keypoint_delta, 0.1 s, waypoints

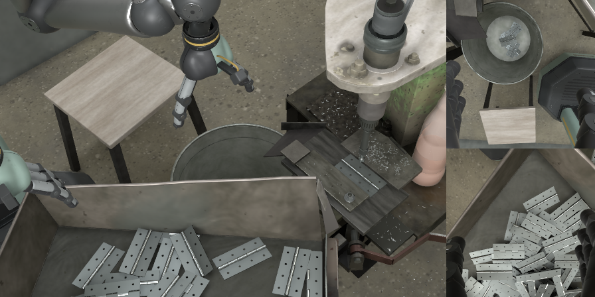R -370 736 446, 0 100 0, 78 0 63, 126, tips 0 -75 145, 23 74 147, 0 74 147, -23 74 147. L -88 788 718, 0 100 0, -78 0 -63, 126, tips 0 76 145, 23 -74 147, 0 -74 147, -23 -74 147. Camera 1071, -7 79 60, 100 8 0

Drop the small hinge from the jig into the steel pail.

hold
